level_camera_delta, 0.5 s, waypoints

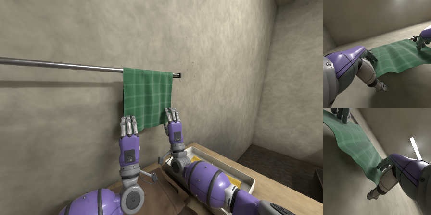R 24 162 529, -28 -34 90, 10 -94 -33, 84, tips 15 -2 125, 21 97 126, 4 96 125, -12 97 122. L -121 169 415, -27 -34 90, -10 94 33, 83, tips 15 2 125, 21 -95 126, 4 -96 125, -12 -97 122. Base. Head 0 12. Camera 467, 0 20 98, 100 0 0

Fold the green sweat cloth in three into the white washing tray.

R500500500500500500460t500520500i500479500m500480500r500480500 L500500500500500500460t500480500i500519500m500521500r500520500 B500500500 E500500
